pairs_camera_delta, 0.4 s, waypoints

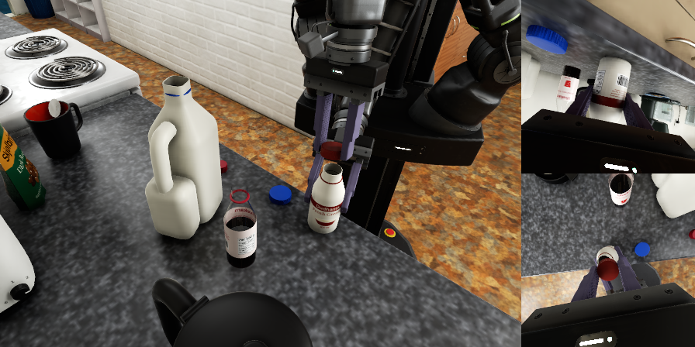R 122 -44 577, -3 86 51, -78 -34 53, 38. L 122 49 636, -34 84 -42, 93 25 -27, 56. Camera 512, 2 -76 -65

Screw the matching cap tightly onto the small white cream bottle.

R: position x=+2 y=+4 z=-4 rotation rx=-0.3 ry=-0.1 rz=-0.2 grip=-8 | L: position x=+0 y=+0 z=+0 grip=-3
